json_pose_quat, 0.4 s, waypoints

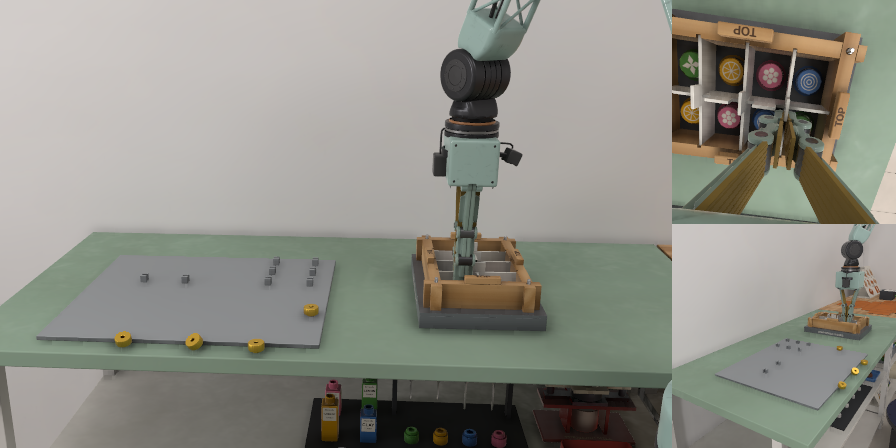R 540 -133 75, 1 0 -100, -61 79 0, 3. Base. Camera -93 950 530, 62 -73 -29, -76 -65 0
{"arm": {"position": [0.540, -0.133, 0.075], "rotation": [0.004, -0.322, 0.947, 0.001], "gripper": 0.003}, "base": [0.000, 0.000, 0.000]}

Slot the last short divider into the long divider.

{"arm": {"rotation": [0.005, -0.322, 0.947, 0.001], "gripper": 0.014}}
